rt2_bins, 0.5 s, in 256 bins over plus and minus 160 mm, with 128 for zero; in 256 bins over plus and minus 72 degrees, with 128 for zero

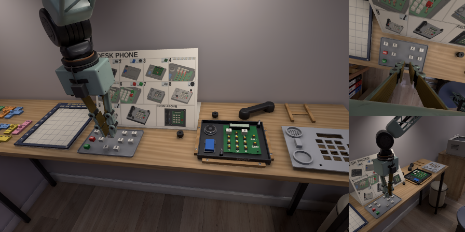R 842 -539 90, 2 -1 -100, -100 -3 -2, 17. Camera 480 -83 520, 21 -77 -61, -98 -18 -11

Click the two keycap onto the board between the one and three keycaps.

0 35 110 128 127 128 127 236
